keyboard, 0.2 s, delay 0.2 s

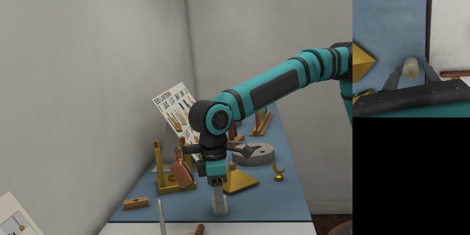R 59 414 827, 0 100 0, -5 0 -100, 56. Camera 445, -3 21 98, 99 13 0

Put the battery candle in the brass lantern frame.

> x12
